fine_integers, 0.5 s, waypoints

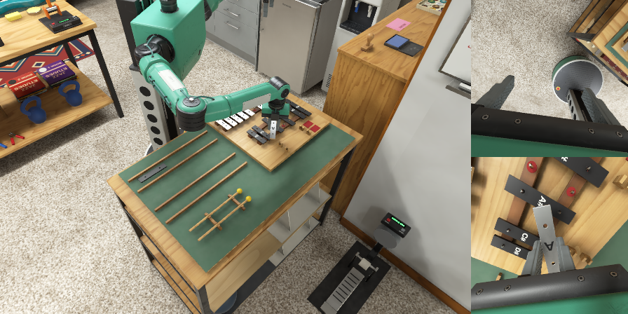R 612 -221 92, 0 0 -100, 98 21 0, 23. L 402 398 310, 0 0 -100, 0 -100 0, 110. Base. Camera 788 -1220 1054, -22 62 -76, 94 33 0
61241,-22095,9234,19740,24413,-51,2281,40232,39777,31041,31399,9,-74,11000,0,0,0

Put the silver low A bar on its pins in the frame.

51015,-12059,9028,11074,29376,-52,1291,40239,39786,31054,31406,9,-51,11000,-4,-2,-1
